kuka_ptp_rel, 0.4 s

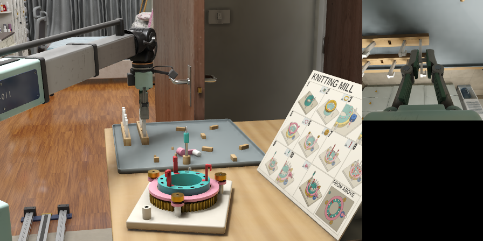R joints -19 94 197 197 0 -93 59, 855 282 101, 0 0 -100, -64 -77 0, 12. Torso joints 666. Base. Camera -260 -863 479, 72 64 -24, 66 -75 -1

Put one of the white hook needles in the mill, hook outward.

PTP_REL {A1 2.04, A2 3.78, A3 -16.5, A4 -16.5, A5 -0.01, A6 -3.70, A7 -2.90}
GRIP(0.0)
